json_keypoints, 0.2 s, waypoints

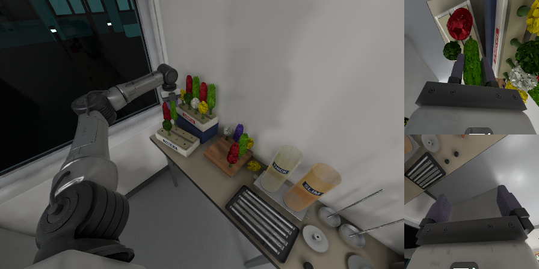R 550 -204 401, 0 0 -100, 0 -100 0, 94. L 324 760 248, 0 8 -100, 100 -1 0, 30. Base. Head 66 45. Camera 193 74 697, 29 64 -71, 91 -41 0
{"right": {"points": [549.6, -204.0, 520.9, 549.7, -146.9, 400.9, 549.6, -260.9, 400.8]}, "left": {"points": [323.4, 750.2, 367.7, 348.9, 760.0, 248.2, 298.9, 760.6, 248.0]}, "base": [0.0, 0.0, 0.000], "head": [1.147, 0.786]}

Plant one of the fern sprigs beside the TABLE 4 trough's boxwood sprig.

{"right": {"points": [549.6, -204.1, 520.9, 549.7, -147.0, 400.9, 549.5, -261.0, 400.9]}, "left": {"points": [324.3, 749.8, 361.7, 346.3, 759.6, 242.2, 303.4, 760.1, 242.0]}, "base": [0.0, 0.1, 0.000]}
